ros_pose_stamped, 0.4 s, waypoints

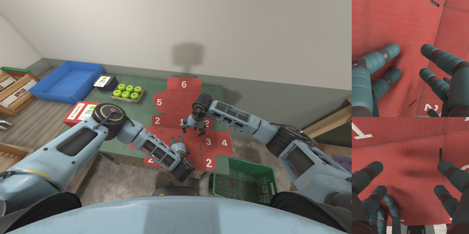R 437 -95 61, -1 6 -100, -22 -97 -6, 66, tips 19 -41 131, 19 41 131, -19 42 131, -19 -41 131. L 375 -3 30, 73 11 -67, 66 10 74, 25, tips 19 20 131, 19 -21 131, -19 -21 131, -19 21 131. Base. Head 0 55. Camera 122 0 639, 58 0 -82, 0 -100 0
right_pose: {position: {x: 0.4369, y: -0.0948, z: 0.0610}, orientation: {x: -0.993, y: 0.110, z: 0.008, w: 0.031}}
right_gripper: {position: 0.0665}
right_thumb: {thumb_x: 0.0187, thumb_y: -0.0412, thumb_z: 0.1306}
right_index: {index_x: 0.0186, index_y: 0.0415, index_z: 0.1310}
right_middle: {middle_x: -0.0186, middle_y: 0.0415, middle_z: 0.1310}
right_ring: {ring_x: -0.0186, ring_y: -0.0414, ring_z: 0.1309}
left_pose: {position: {x: 0.3748, y: -0.0031, z: 0.0299}, orientation: {x: 0.595, y: 0.695, z: 0.307, w: 0.264}}
left_gripper: {position: 0.0249}
left_thumb: {thumb_x: 0.0186, thumb_y: 0.0202, thumb_z: 0.1311}
left_index: {index_x: 0.0186, index_y: -0.0208, index_z: 0.1313}
left_middle: {middle_x: -0.0186, middle_y: -0.0210, middle_z: 0.1313}
left_ring: {ring_x: -0.0186, ring_y: 0.0207, ring_z: 0.1311}
base: {forward: 0.0000, left: 0.0000, turn_left: 0.000}
head: {pan: -0.002, tilt: 0.958}

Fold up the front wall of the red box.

right_pose: {position: {x: 0.4403, y: -0.0907, z: 0.0418}, orientation: {x: -1.000, y: 0.030, z: 0.003, w: 0.000}}
right_gripper: {position: 0.0666}
right_thumb: {thumb_x: 0.0187, thumb_y: -0.0414, thumb_z: 0.1306}
right_index: {index_x: 0.0186, index_y: 0.0420, index_z: 0.1310}
right_middle: {middle_x: -0.0186, middle_y: 0.0420, middle_z: 0.1310}
right_ring: {ring_x: -0.0186, ring_y: -0.0418, ring_z: 0.1309}
left_pose: {position: {x: 0.3771, y: -0.0030, z: 0.0231}, orientation: {x: 0.596, y: 0.691, z: 0.308, w: 0.268}}
left_gripper: {position: 0.0433}
left_thumb: {thumb_x: 0.0186, thumb_y: 0.0212, thumb_z: 0.1306}
left_index: {index_x: 0.0186, index_y: -0.0391, index_z: 0.1343}
left_middle: {middle_x: -0.0186, middle_y: -0.0382, middle_z: 0.1341}
left_ring: {ring_x: -0.0186, ring_y: 0.0207, ring_z: 0.1312}
base: {forward: 0.0001, left: 0.0002, turn_left: 0.001}
